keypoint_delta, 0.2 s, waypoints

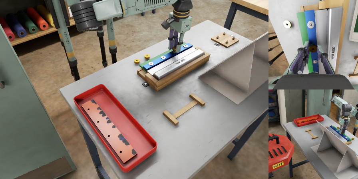R 177 529 760, 0 100 0, 51 0 -86, 24. Base. Camera 603, -1 73 69, 100 1 0

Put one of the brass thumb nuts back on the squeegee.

R501501499491500513508500487
